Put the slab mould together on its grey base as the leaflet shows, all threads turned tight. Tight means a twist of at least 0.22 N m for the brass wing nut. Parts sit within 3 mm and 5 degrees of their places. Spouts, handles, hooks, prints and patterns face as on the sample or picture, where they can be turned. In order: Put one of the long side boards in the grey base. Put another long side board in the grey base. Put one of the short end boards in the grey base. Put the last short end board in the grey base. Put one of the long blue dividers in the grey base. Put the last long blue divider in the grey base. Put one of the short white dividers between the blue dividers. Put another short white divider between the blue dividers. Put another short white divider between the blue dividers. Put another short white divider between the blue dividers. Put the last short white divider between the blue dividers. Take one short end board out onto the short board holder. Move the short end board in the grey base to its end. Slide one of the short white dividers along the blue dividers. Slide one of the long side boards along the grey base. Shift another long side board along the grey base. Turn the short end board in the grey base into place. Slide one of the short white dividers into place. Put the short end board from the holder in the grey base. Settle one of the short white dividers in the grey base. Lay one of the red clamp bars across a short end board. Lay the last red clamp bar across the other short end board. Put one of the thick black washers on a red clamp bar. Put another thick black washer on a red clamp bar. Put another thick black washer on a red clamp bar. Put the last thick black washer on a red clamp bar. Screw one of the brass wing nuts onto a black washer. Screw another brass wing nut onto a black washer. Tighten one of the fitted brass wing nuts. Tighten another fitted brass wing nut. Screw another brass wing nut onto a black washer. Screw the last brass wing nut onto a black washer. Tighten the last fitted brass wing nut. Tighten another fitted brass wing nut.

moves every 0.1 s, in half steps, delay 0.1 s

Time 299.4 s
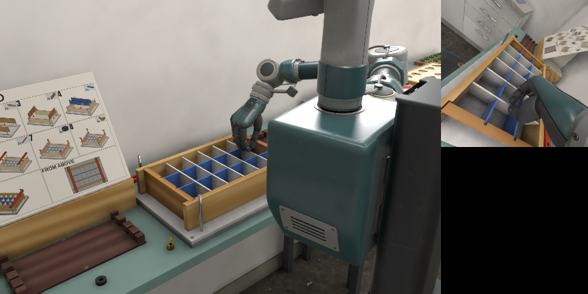C526 R517643549501600502422502437004t514537623i520555624m505556625r490540566l479539560e604582529

R499490498t500497501i503504501
Ri502503501
Ri502502500
Rt501499500
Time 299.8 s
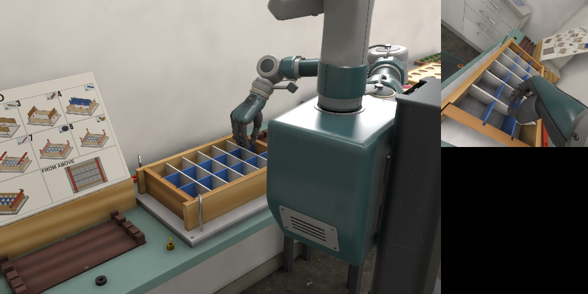C526 R517641549501600501422501437011t514534624i523559625m506560625r490540566l479539560e604582529

Rt501497500i501503500m500502500
R503496497502502499500t500492500i500508500m500508500
R510490499502506499500t500487500i500513500m500513500
R526486502501512502500t500484500i500517500m500517500
R544486505500520500500t500482500i500518500m500517500
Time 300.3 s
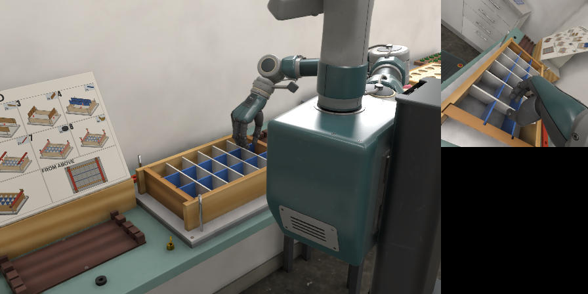C526 R518641549501600502421502439026t515527624i524567625m506568625r490540566l479539560e605582529

R564490509500530500500t500482500i500518500m500517500
R577492511500538500500t500482500i500517500m500517500
R588496514502546499500t500482500i500517500m500518500e582520441
R595500516502548499500t500484499i500513500m500516500e581524430
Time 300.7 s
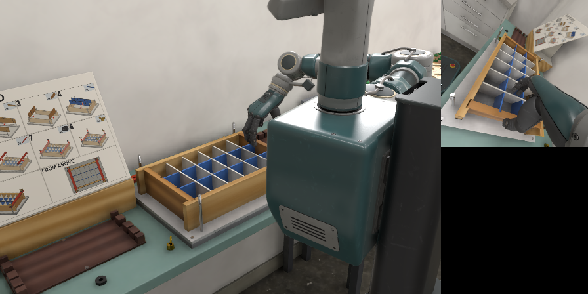C526 R530638552501600501410501457071t515505624i524590626m506590626r490540566l479539560e619584521

R597504515500550500500e575526426
R597506515500552500500i500504499e565526427
R597512514500552500500
R597518514502552499500
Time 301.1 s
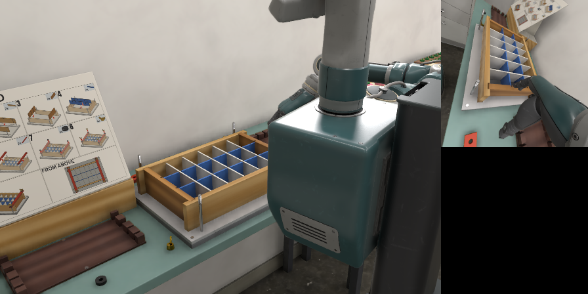C526 R552639556501600501400501494096t515489623i524602625m506605626r490540566l479539560e636589505

R597520514502554499500
R595520514500554500500
R593522517500552500500
R592526519500548500500e524506444
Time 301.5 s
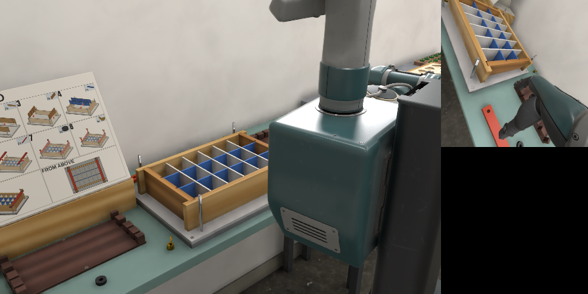C526 R573644559501600501406501534096t515489623i524605624m506605626r490540566l479539560e646592489

R589530522500544500500e517510455
R586534525501540502500e512508465
R575536525503534501500e506508479
R565536521502528499500e503508489
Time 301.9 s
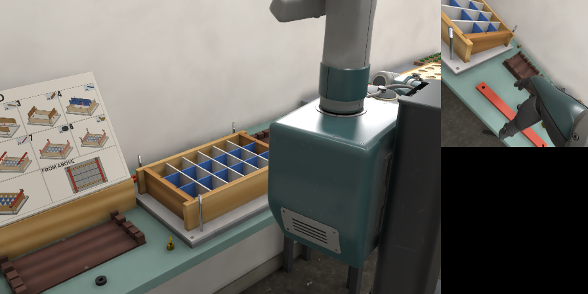C526 R593650565500600500423499564096t515489623i524605624m506605626r490540567l479539560e650593478

R548530518502520499500e501506496
R533524513502514499500e499508498
R516518505
R504510501500502500500
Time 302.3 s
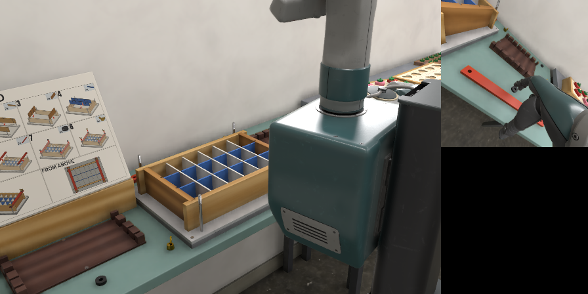C526 R605657569499600501435499576096t515489623i524605624m506605626r490540567l479539560e651594476

hold
R497500499
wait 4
R498500501
hold
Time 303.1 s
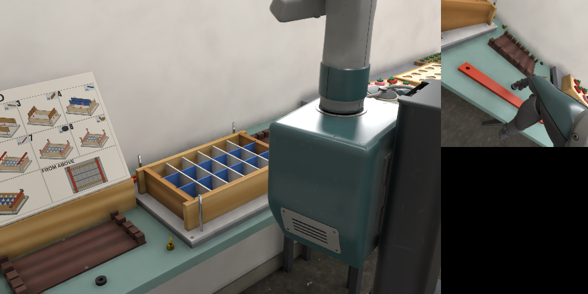C526 R605659569499600501435499576096t515489623i524605624m506605626r490540567l479539560e651595476

hold
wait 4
Rt503516501
Rt504526503
Rt505538502
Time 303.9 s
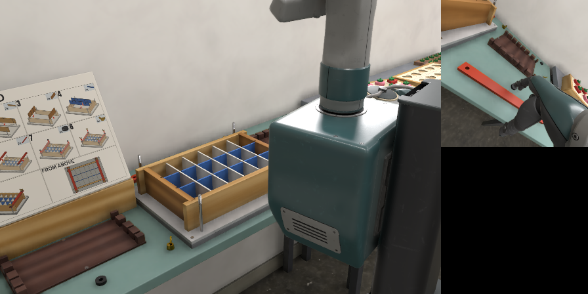C526 R605659569499600501435499576093t516497625i524605624m506605626r490540566l479539560e651595476

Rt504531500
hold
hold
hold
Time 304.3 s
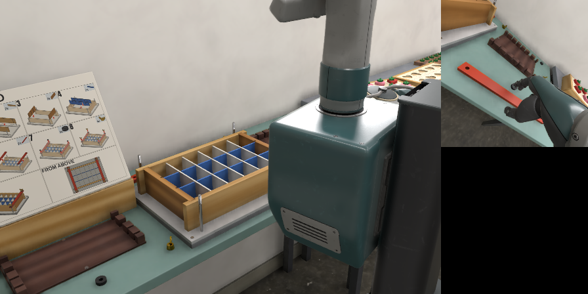C526 R605659569499600501435499576059t521532626i524605624m506605626r490540567l479539560e651595476

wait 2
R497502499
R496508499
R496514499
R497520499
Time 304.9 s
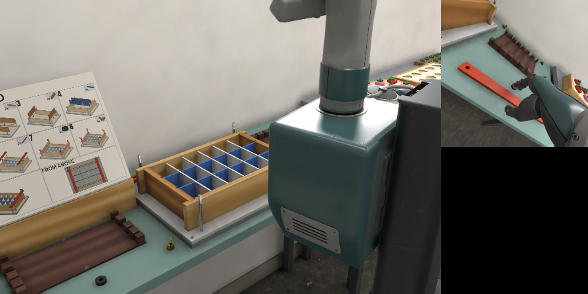C526 R605660569499600501435499576057t521534625i524605624m506605626r490540567l479539560e651595476

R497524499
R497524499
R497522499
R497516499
